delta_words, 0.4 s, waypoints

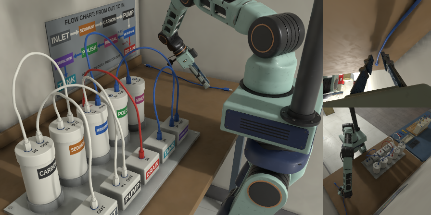R 207 609 1368, 63 78 -6, 9 0 100, 30. Base. Camera 626, 0 48 88, 100 -1 0

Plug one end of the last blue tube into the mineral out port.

R right 50 up 17 near 4 tipnear 1 cw 7 tipright 6 close 4 B500500500
